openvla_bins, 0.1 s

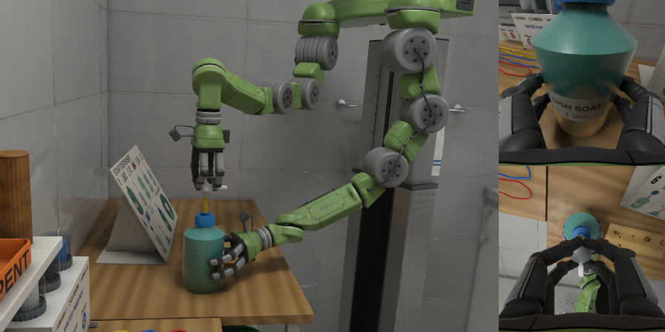R -104 47 1102, -5 98 20, -37 -20 91, 0, tips 21 -5 142, 18 8 142, -18 8 143, -18 -12 144. L -110 234 1140, -87 25 -42, -48 -20 86, 92, tips 18 54 147, 18 -54 147, -18 -53 147, -18 54 147. Base. Camera 1308, 5 -98 -20

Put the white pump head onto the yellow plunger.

128 128 128 128 128 128 0 128 128 128 128 128 128 128 128 128 128 128 128 128 128 128 128 128 128 156 128 128 128 128 128 128 128 128 128 128 128 128 128 128 128
